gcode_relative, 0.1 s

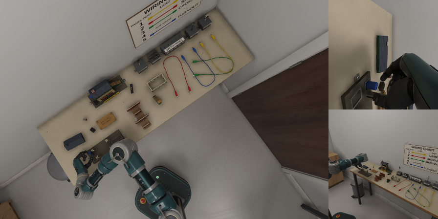R 568 -119 46, 8 -71 -70, 100 7 3, 16, tips 15 25 124, 15 68 126, 6 43 73, -10 40 66, -21 39 59. Base. Camera 276 -451 1277, 6 -9 -99, -84 -54 0

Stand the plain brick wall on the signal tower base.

G91 G1 X-2.5 Y-12.1 Z10.9 A2.5 B0.1 C-1.0 S11.9
M100 (thumb) -0.1 1.4 0.0
M100 (index) 0.1 -1.4 -0.5
